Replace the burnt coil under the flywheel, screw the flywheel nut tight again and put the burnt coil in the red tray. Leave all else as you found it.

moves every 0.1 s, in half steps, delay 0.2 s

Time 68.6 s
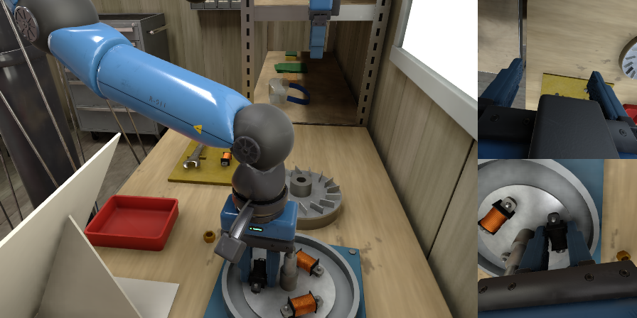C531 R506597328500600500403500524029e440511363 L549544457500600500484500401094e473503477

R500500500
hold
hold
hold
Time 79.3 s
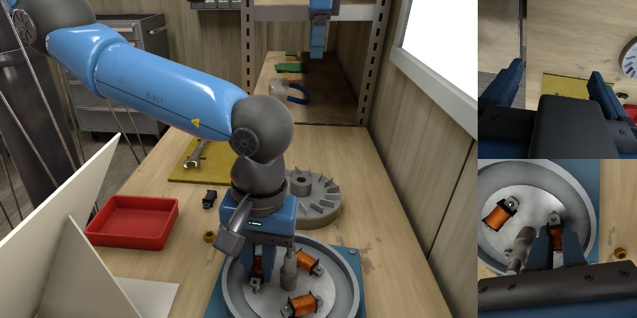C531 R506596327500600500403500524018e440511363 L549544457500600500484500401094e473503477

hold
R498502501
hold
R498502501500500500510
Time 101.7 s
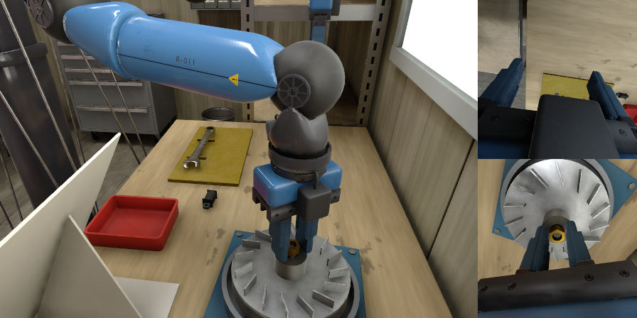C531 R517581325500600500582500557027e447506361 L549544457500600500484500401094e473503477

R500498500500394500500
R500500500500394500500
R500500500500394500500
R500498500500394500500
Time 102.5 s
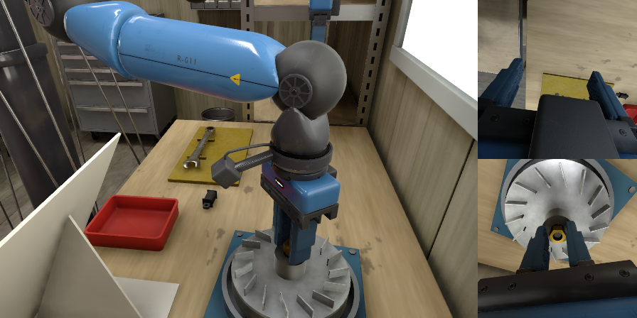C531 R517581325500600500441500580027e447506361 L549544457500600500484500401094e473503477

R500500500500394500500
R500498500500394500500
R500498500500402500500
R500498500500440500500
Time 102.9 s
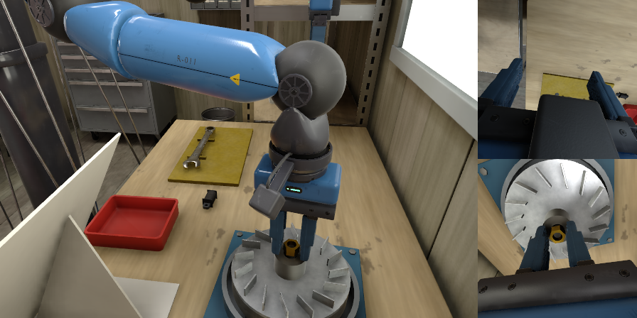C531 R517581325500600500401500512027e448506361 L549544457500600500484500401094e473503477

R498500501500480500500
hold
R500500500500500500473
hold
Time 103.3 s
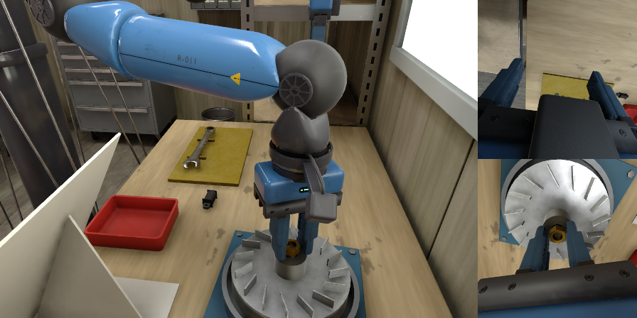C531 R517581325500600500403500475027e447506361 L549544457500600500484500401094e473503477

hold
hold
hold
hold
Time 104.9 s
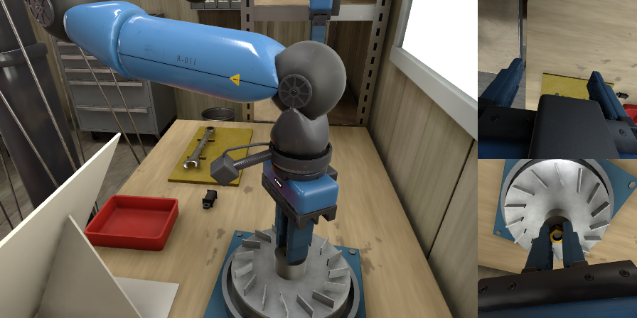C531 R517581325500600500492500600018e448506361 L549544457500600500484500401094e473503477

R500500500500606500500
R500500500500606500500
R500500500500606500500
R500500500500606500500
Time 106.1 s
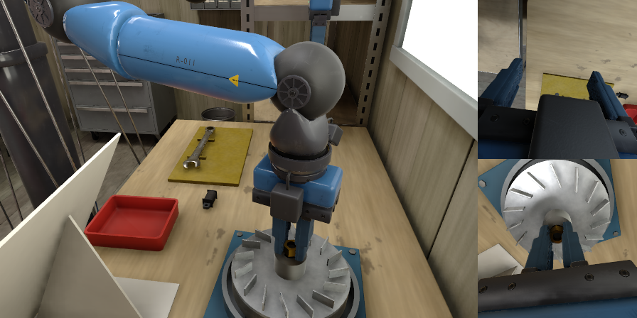C531 R517581325500600500578500438018e447506361 L549544457500600500484500401094e473503477

R500500500500604500500
R498500501500606500500
R498500501500598500500
R498500501500562500500
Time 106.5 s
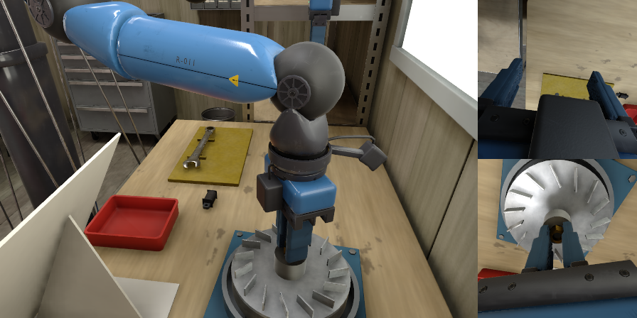C531 R517581325500600500510500400018e447506361 L549544457500600500484500401094e473503477

hold
hold
hold
R500498500500500500510
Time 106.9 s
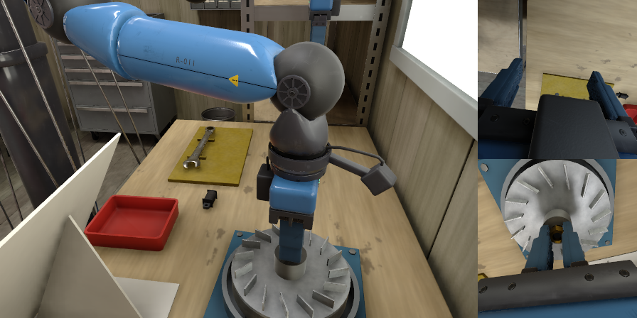C531 R517581325500600500473500404018e447506361 L549544457500600500484500401094e473503477

R500498500500500500509
hold
hold
R498500501500476500500
R500500500500434500500
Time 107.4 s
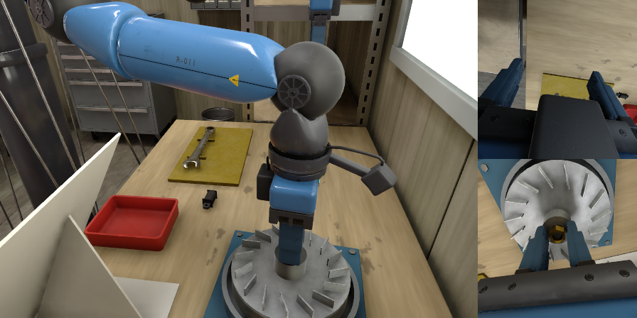C531 R517581325500600500473500404027e447506361 L549544457500600500484500401094e473503477

R500500500500404500500
R500498500500396500500
R498498501500394500500
R500500500500394500500
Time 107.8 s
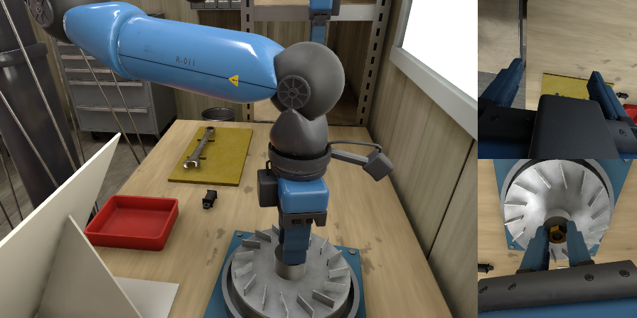C531 R517581325500600500525500403027e447506361 L549544457500600500484500401094e473503477

R500500500500394500500
R500498500500394500500
R500500500500396500500
R498500501500396500500
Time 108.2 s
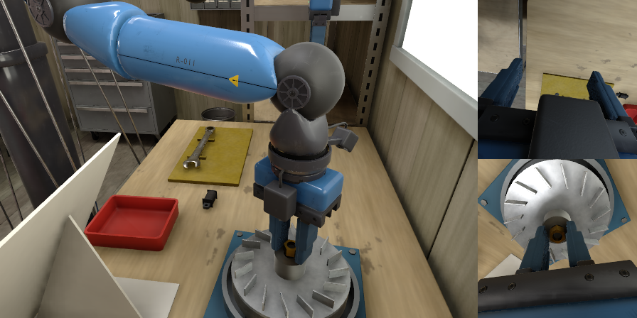C531 R517581325500600500592500461027e447506361 L549544457500600500484500401094e473503477

R500498500500394500500
R500500500500394500500
R500500500500394500500
R498498501500394500500
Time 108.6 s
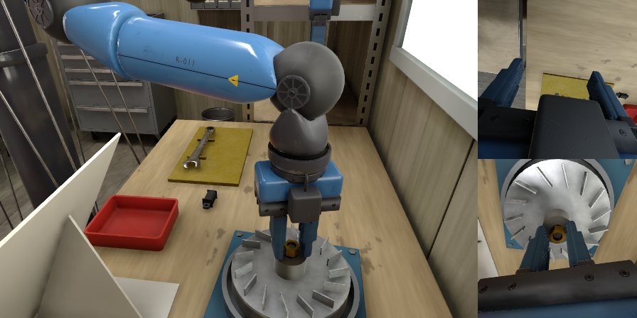C531 R517581325500600500596500529027e447506361 L549544457500600500484500401094e473503477

R500498500500396500500
R500500500500396500500
R500500500500394500500
R498500501498394501500
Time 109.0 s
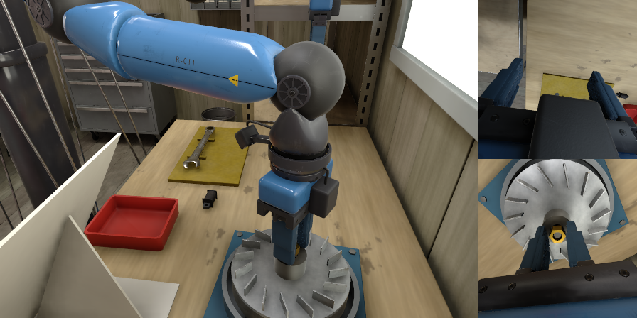C531 R517581325500600500545500589027e448506361 L549544457500600500484500401094e473503477

R500498500498394501500
R500498500500394500500
R500500500500396500500
R498500501500396500500
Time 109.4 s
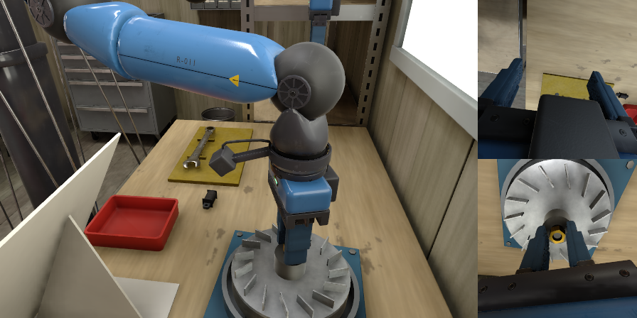C531 R517581325500600500467500594027e448506361 L549544457500600500484500401094e473503477

R498500501500394500500
R500498500500394500500
R500500500500394500500
R500500500500394500500
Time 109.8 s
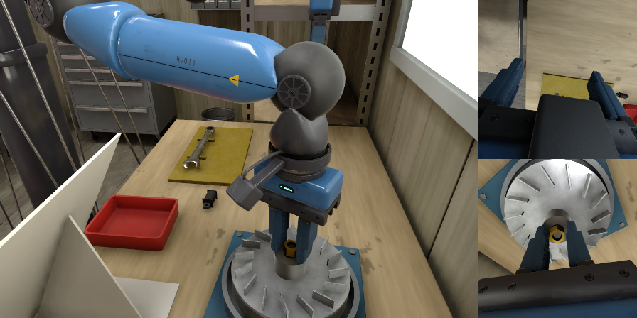C531 R517581325500600500409500541027e447506361 L549544457500600500484500401094e473503477

R500498500500420500500
R500498500500462500500
hold
hold
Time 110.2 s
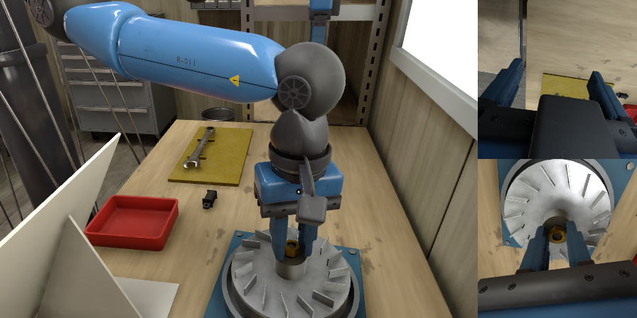C531 R517581325500600500403500477027e448506361 L549544457500600500484500401094e473503477

R500500500500500500473
hold
hold
hold
hold
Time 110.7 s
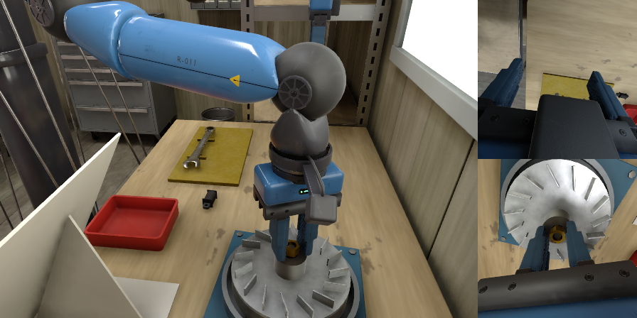C531 R517581325500600500403500475019e448506361 L549544457500600500484500401094e473503477

hold
R500498500500524500500
R500498500500568500500
R500498500500596500500
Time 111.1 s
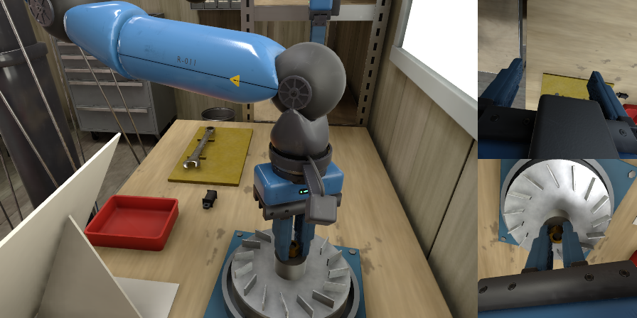C531 R517581325500600500402500482018e448506361 L549544457500600500484500401094e473503477

R500498500500604500500
R500498500500606500500
R500498500500606500500
R500498500500606500500
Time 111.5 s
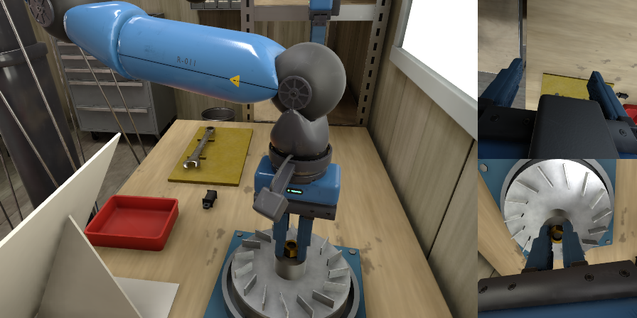C531 R517581325500600500417500556018e448506361 L549544457500600500484500401094e473503477

R500498500500606500500
R500498500500606500500
R500498500500606500500
R500498500500604500500
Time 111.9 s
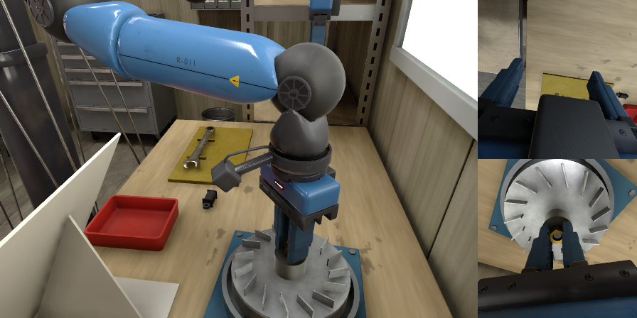C531 R517581325500600500473500596018e447506361 L549544457500600500484500401094e473503477

R500498500500604500500
R500498500500606500500
R500498500500606500500
R500498500500606500500
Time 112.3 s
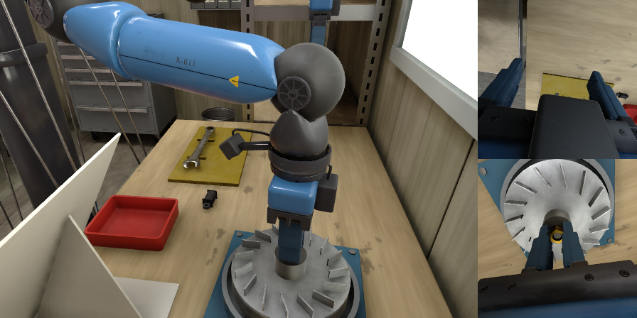C531 R517581325500600500550500586018e447506361 L549544457500600500484500401094e473503477

R500498500500606500500
R500498500500606500500
R500498500500606500500
R500498500500604500500
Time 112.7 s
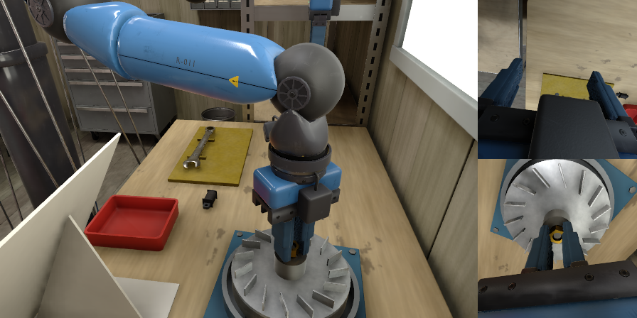C531 R517581325500600500597500523018e447506361 L549544457500600500484500401094e473503477

R500498500500604500500
R500498500500606500500
R500498500500606500500
R500498500500606500500
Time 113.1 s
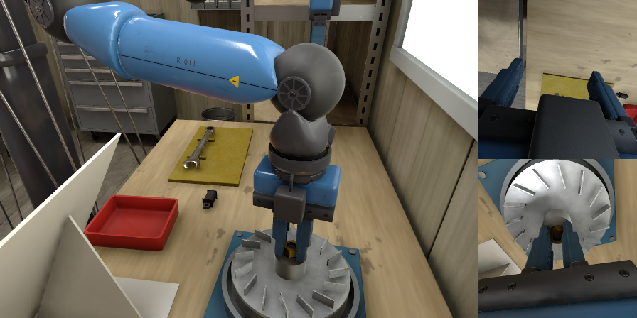C531 R517581325500600500584500446018e447506361 L549544457500600500484500401094e473503477

R500498500500606500500
R500498500500604500500
R498498501500604500500
R498498501500582500500
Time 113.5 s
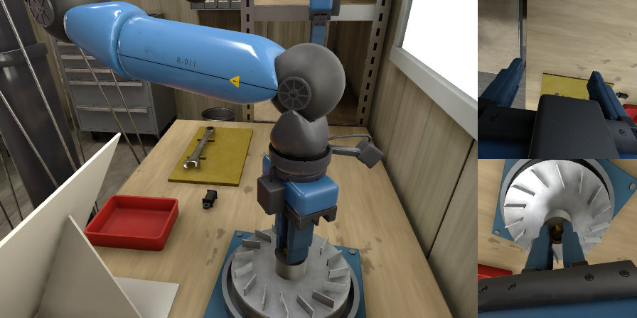C531 R517581325500600500519500402018e448506361 L549544457500600500484500401094e473503477

R498498501500540500500
hold
hold
hold
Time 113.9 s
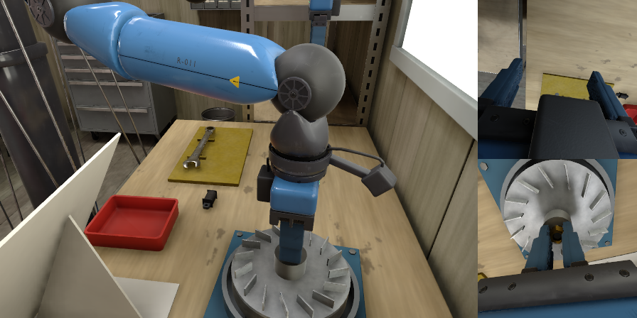C531 R517581325500600500473500404018e447506361 L549544457500600500484500401094e473503477

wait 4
R496498501500500500510
R496498501500500500509
hold
hold
R500498500500476500500
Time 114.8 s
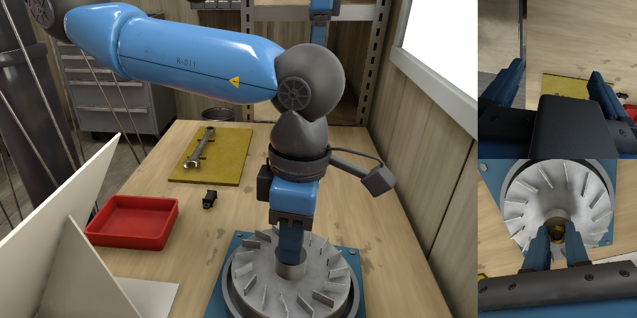C531 R517581325500600500473500404028e447506361 L549544457500600500484500401094e473503477

R500498500500434500500
R500500500500404500500
R500500500500396500500
R500500500500394500500
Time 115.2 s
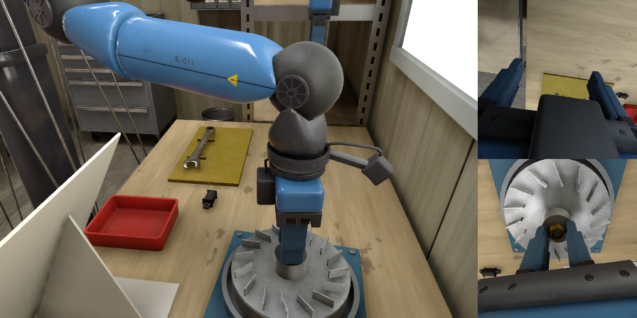C531 R517581325500600500515500401027e447506361 L549544457500600500484500401094e473503477

R500498500500394500500
R500498500500394500500
R500498500500394500500
R500500500500396500500
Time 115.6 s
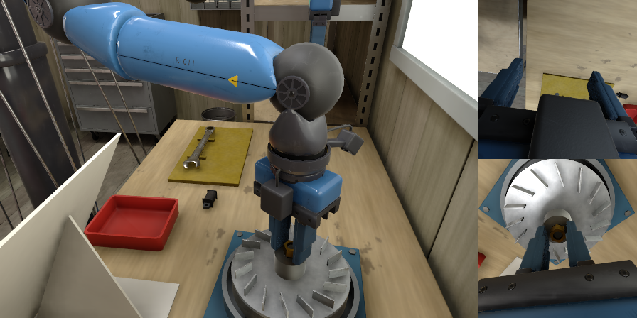C531 R517581325500600500587500452027e447506361 L549544457500600500484500401094e473503477

R498500501500396500500
R498500501500394500500
R500500500500394500500
R500500500500394500500
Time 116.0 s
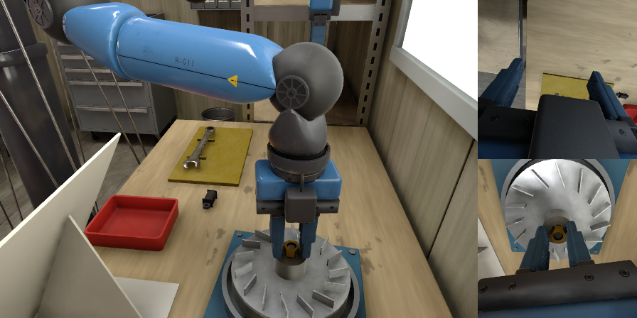C531 R517581325500600500598500519027e447507361 L549544457500600500484500401094e473503477

R500498500500394500500
R500498500500396500500
R500498500500396500500
R498500501500394500500
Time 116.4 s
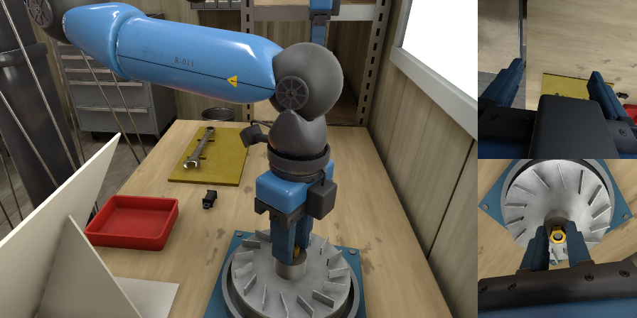C531 R517581325500600500554500584027e447506361 L549544457500600500484500401094e473503477

R498500501498394501500
R500500500498394501500
R501498502500394500500
R500498500500396500500
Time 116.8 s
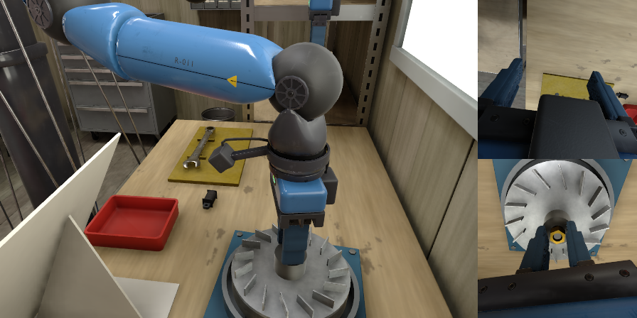C531 R517581325500600500476500597027e447506361 L549544457500600500484500401094e473503477

R500500500500396500500
R500500500500394500500
R500500500500394500500
R498500501500394500500
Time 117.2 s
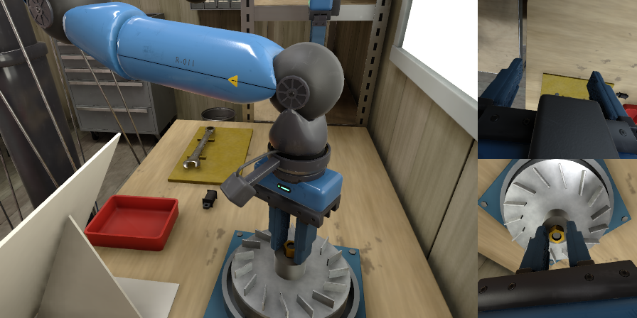C531 R517581325500600500409500541027e447506361 L549544457500600500484500401094e473503477

R498498501500396500500
R500498500500420500500
R500500500500460500500
hold
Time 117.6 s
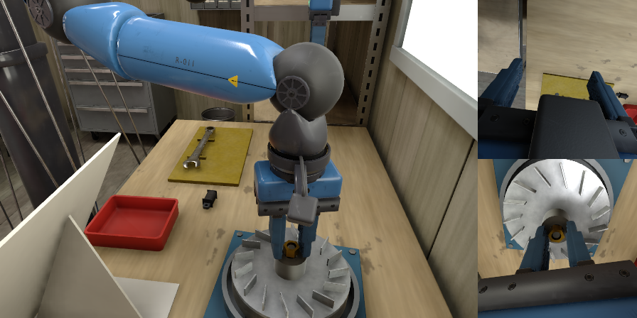C531 R517581325500600500403500477027e447506361 L549544457500600500484500401094e473503477

hold
R500498500500502500473
hold
hold
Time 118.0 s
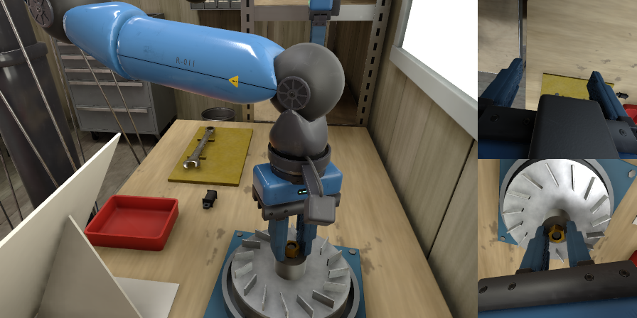C531 R517581325500600500403500475027e447506361 L549544457500600500484500401094e473503477

hold
hold
hold
R498500501500524500500
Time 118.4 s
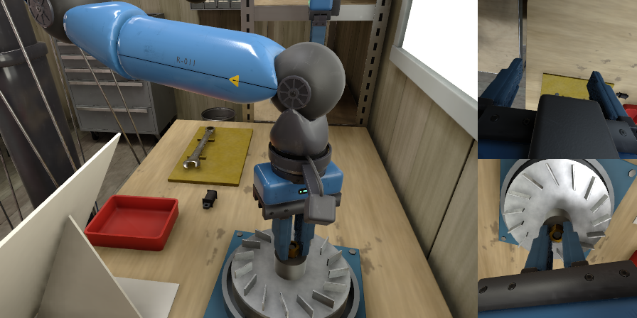C531 R517581325500600500403500476018e447506361 L549544457500600500484500401094e473503477

R498500501498566501500
R498500501498596501500
R498500501500604500500
R498500501500604500500
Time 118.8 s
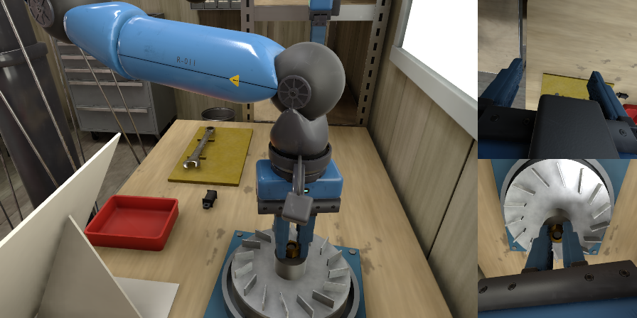C531 R517581325500600500402500519018e447506361 L549544457500600500484500401094e473503477

R498500499500606500500
R498500501500606500500
R496500501500606500500
R496500501500606500500
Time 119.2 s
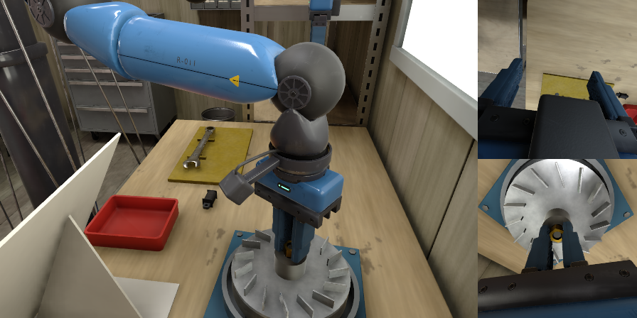C531 R517581325500600500445500584018e447506361 L549544457500600500484500401094e473503477

R496500501500606500500
R496500501500604500500
R496500501500604500500
R496500501500606500500
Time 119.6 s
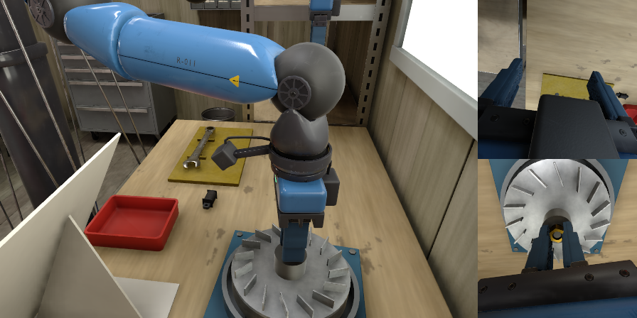C531 R517581325500600500532500595018e447506361 L549544457500600500484500401094e473503477

R496500501500606500500
R496500501500606500500
R496500501500606500500
R497500503500606500500
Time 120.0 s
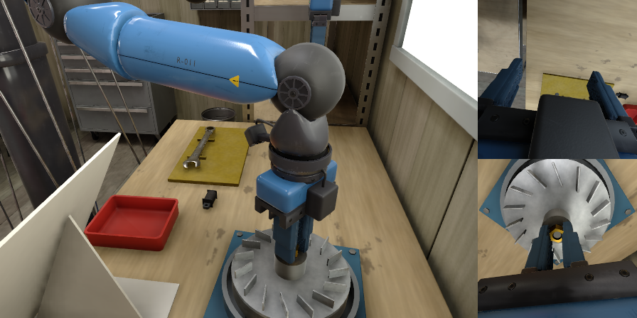C531 R517581325500600500586500551018e447506361 L549544457500600500484500401094e473503477

R497500503500604500500
R497500503502604499500
R497500503502606499500
R499500502500606500500
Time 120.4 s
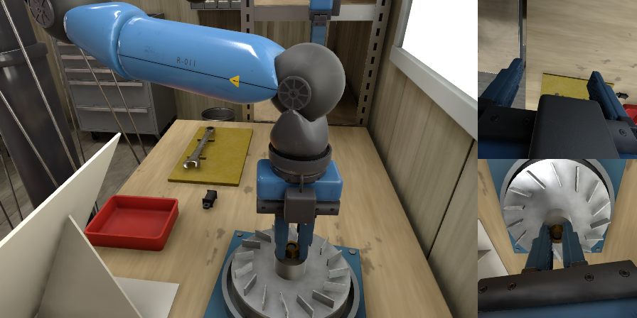C531 R517581325500600500593500464018e447506361 L549544457500600500484500401094e473503477

R499500502500606500500
R499500502500606500500
R498500501500604500500
R498500501500604500500
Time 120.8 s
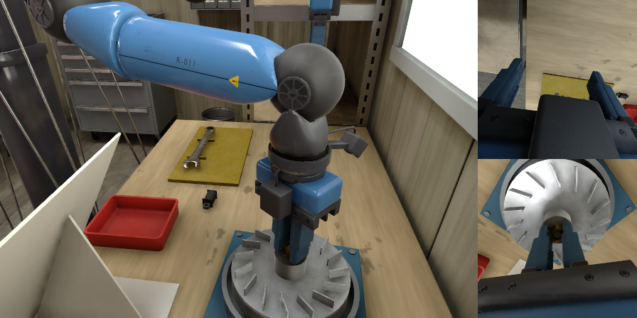C531 R517581325500600500547500412018e447506361 L549544457500600500484500401094e473503477

R498500501500606500500
R498500501500582500500
R498500501500538500500
R498500501500510500500
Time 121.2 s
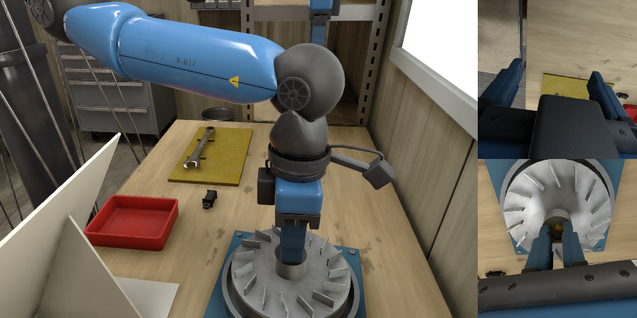C531 R517581325500600500477500403018e447506361 L549544457500600500484500401094e473503477

hold
hold
R498500501500500500510
R498500501500500500509
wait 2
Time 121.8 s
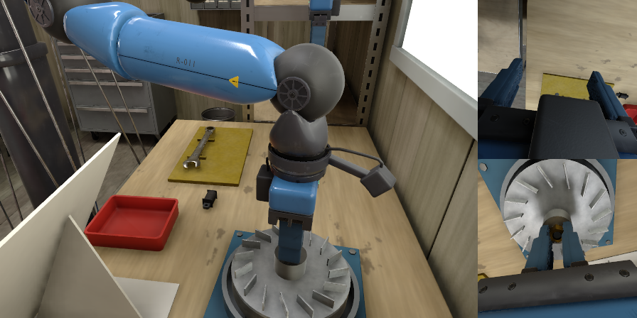C531 R517581325500600500472500404018e447506361 L549544457500600500484500401094e473503477

hold
hold
R502498499500474500500
R502498499500430500500
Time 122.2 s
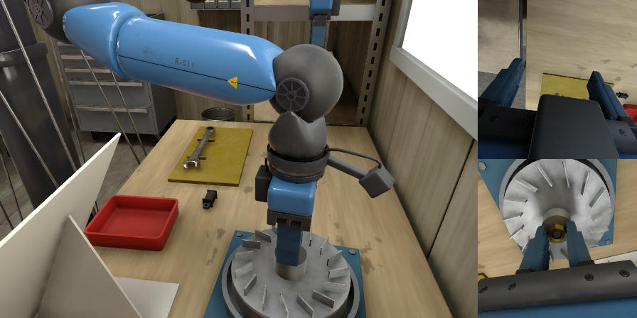C531 R517582325500600500475500403027e447506361 L549544457500600500484500401094e473503477

R500498500500400500500
R500500500500392500500
R500500500500390500500
R500498500500390500500
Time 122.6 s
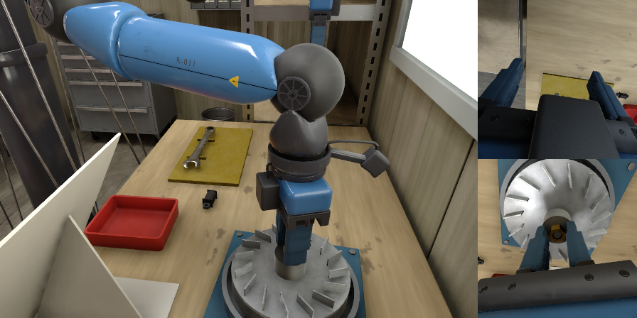C531 R517581325500600500537500407027e447506361 L549544457500600500484500401094e473503477

R498498501500390500500
R498500501500390500500
R500500500500392500500
R500500500502392499500
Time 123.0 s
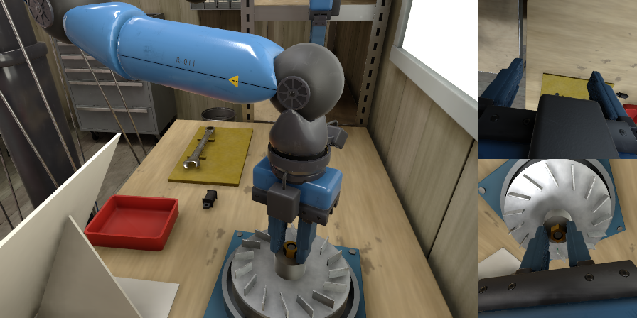C531 R517581325500600500594500466027e447506361 L549544457500600500484500401094e473503477

R500500500502390499500
R500500500500390500500
R500498500498390501500
R500498500500390500500
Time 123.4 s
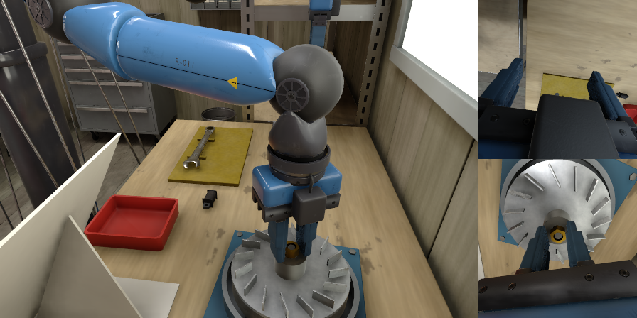C531 R517582325500600500588500547027e447506361 L549544457500600500484500401094e473503477

R498500501500390500500
R498500501500390500500
R501500502500390500500
R500498500500390500500
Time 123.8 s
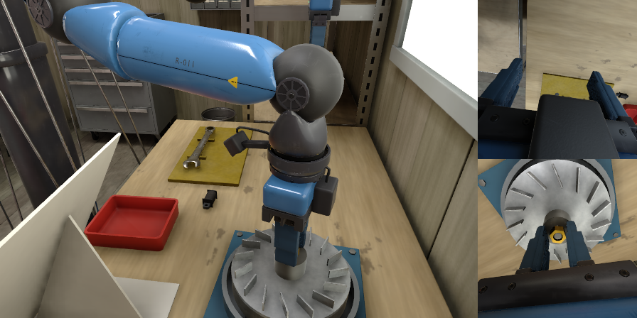C531 R517582325500600500524500597027e447506361 L549544457500600500484500401094e473503477

R500498500500392500500
R500500500500392500500
R500500500500416500500
R498498501500460500500
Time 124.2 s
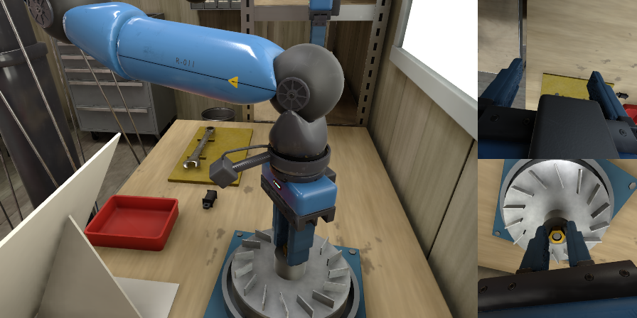C531 R517581325500600500445500583027e447506361 L549544457500600500484500401094e473503477

hold
R500500500
R500500500500500500473
hold
hold
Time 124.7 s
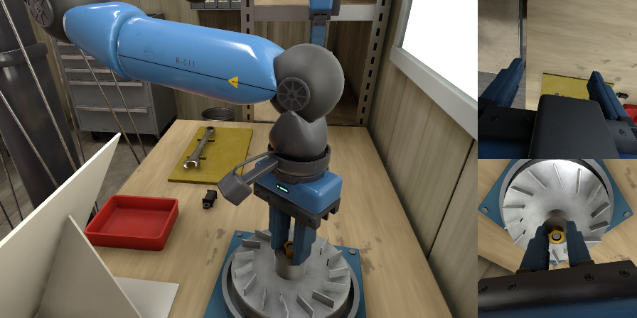C531 R517581325500600500430500572027e447506361 L549544457500600500484500401094e473503477

hold
hold
hold
R498500501500524500500
R498500501500566500500
